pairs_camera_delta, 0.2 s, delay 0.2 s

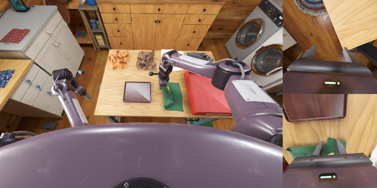R 152 -66 810, 0 45 89, 0 -89 45, 42. L -394 4 695, 0 46 89, 84 48 -25, 92. Base. Head 0 63. Camera 736, 0 -45 -89

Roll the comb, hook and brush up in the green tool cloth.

R: position x=+3 y=+8 z=+17 grip=-3 | L: position x=+0 y=+0 z=+0 | base forward=+0 left=+0 turn_left=+0.0 | head pan=+0.1 tilt=+0.0
